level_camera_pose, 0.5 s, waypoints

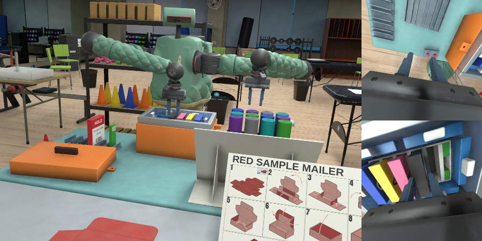R -19 398 1539, -1 100 0, -98 -1 22, 33. L 369 314 1479, 0 100 0, -98 0 22, 40. Camera 586, 1 27 96, 100 -5 0
R495600635499600500402499522033 L592579620500600500402500522040

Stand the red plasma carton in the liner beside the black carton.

R472590633500600500402499521036 L592579620499600500402500522041
